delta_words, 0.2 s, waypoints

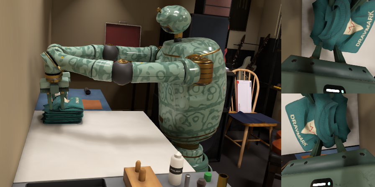R -343 363 1236, 17 97 -16, -96 13 -24, 41. L -323 362 1121, 5 98 19, 97 -10 24, 37. Base. Camera 443, 2 24 97, 100 -9 0

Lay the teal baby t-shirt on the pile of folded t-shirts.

R left 1 down 1 open 1 L left 1 up 1 tipaway 0 close 1 B500500500
